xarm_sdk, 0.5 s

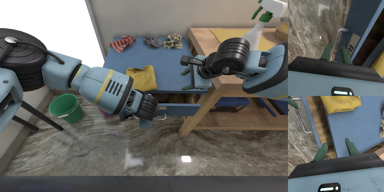R 563 -178 222, 46 23 -86, 88 -1 47, 58. L 465 -5 72, 34 -1 -94, 94 0 34, 30. Base. Head 0 52. Camera 207 0 569, 62 0 -79, 0 -100 0
right.set_servo_cartesian([562.6, -178.1, 222.0, 151.3, -11.7, 95.9])
right.set_gripper_position(447)
left.set_servo_cartesian([465.5, -5.3, 72.1, 160.4, 0.3, 89.9])
left.set_gripper_position(232)
base.move(0.0, 0.0, 0.0)
head.move(0.0, 51.9)

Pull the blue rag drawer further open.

right.set_servo_cartesian([562.7, -178.0, 222.2, 151.3, -11.7, 95.9])
left.set_servo_cartesian([480.3, -6.0, 30.4, 160.3, 0.4, 89.9])
